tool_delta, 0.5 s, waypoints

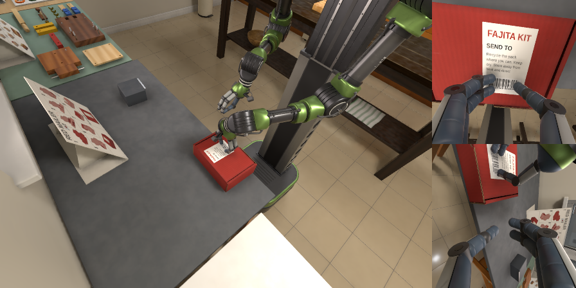R 92 706 724, -60 64 -48, -50 -77 -40, 17, tips 0 -17 145, 12 16 147, -12 16 147. L 104 772 568, 2 100 2, -62 0 78, 30, tips 0 24 145, 12 -22 146, -12 -23 147. Base. Camera 864, 7 80 59, 100 -8 0

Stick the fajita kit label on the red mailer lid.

R499500501500500500501t500500501i500500500m500500500 L548500500500500500501t500500501i500499502m500500500 B500500500
